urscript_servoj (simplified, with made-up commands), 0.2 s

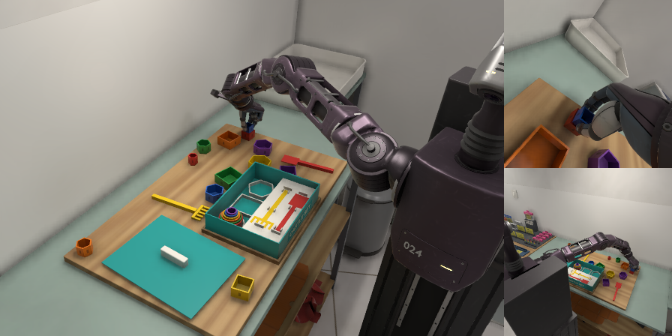R joints 55 116 -133 50 -63 54 -79, -175 -705 63, 0 0 -100, -99 -13 0, 21, tips 13 23 104, 20 56 105, 5 56 105, -9 36 47, -18 35 43. Torso joints 603. Base. Camera 745 107 773, -62 -53 -58, -67 74 5
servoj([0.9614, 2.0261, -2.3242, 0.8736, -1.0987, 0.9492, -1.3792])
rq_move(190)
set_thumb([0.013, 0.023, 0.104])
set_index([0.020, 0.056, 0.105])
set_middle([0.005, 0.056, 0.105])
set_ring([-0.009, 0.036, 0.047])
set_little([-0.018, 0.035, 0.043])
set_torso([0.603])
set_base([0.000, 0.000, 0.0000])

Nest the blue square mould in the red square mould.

servoj([0.9713, 2.0209, -2.3356, 0.8691, -1.0979, 0.9464, -1.3770])
rq_move(236)
set_thumb([0.014, 0.035, 0.101])
set_index([0.019, 0.050, 0.105])
set_middle([0.005, 0.051, 0.103])
set_ring([-0.009, 0.035, 0.047])
set_base([0.000, 0.000, 0.0002])
